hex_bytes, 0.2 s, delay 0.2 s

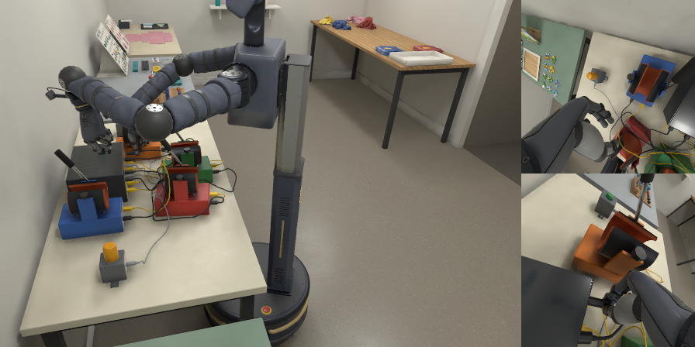R -512 823 1500, -2 96 -26, 2 26 96, 0, tips 9 41 124, 20 54 127, 4 53 126, -10 40 63, -21 39 57. L -462 577 1109, 34 74 57, 0 -61 79, 29, tips 15 -25 124, 23 -68 126, 6 -69 125, -10 -40 66, -22 -39 59. Base. Camera 1711, 2 52 85, 100 -4 0

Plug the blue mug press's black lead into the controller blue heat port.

7D680D7F3800800800FFF8008008008008008008008008008017FF7E07FA7FD7EC800800800800800800B29800800800800800800800800800800800800800800800800800800
